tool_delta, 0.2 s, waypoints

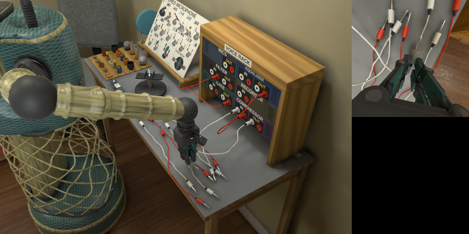R 21 960 905, 4 100 3, -84 5 -54, 13. Camera 1827, -2 65 76, 100 3 0

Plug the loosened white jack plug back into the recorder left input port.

R485520443499499478487
